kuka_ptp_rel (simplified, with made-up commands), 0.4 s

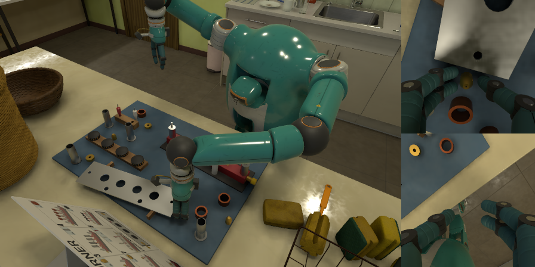R joints 94 99 -54 126 -62 101 -17, 322 -312 212, 0 0 -100, -32 -95 0, 34, tips 0 -27 146, 12 25 147, -12 25 147. L joints 95 44 -78 65 -86 85 -98, 593 172 29, 0 0 -100, -75 -66 0, 25, tips 0 21 146, 12 -21 147, -12 -21 147. Torso joints 468. Base. Camera 833 493 683, -50 -54 -67, -75 66 2

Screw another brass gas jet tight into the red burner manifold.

R: GRIP(34.8)
L: GRIP(9.1)
L: SET_thumb({thumb_x 0.0, thumb_y -8.3, thumb_z 0.0})
L: SET_index({index_x 0.0, index_y 10.5, index_z 0.3})
L: SET_middle({middle_x 0.0, middle_y 9.6, middle_z 0.1})
